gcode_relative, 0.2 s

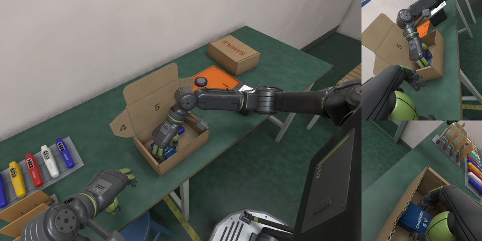R 506 -52 774, -1 -1 -100, 31 95 -1, 39, tips 15 20 124, 23 74 125, 6 75 124, -10 43 56, -22 42 50. L 483 180 897, 6 -13 -99, -17 98 -14, 55, tips 15 -12 124, 24 -82 126, 6 -82 125, -10 -41 66, -22 -39 60. Base. Camera 235 261 1445, 35 -53 -77, -85 -52 -3

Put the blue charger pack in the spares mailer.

T1 G91 G1 X0.0 Y0.0 Z0.0 A0.0 B0.0 C0.0 S24.2
T1 M100 (thumb) -0.7 -8.9 2.6
T1 M100 (index) 0.9 4.7 0.8
T1 M100 (middle) -0.4 4.3 1.0
T2 G91 G1 X0.0 Y0.0 Z0.0 A0.0 B0.0 C0.0 S55.4
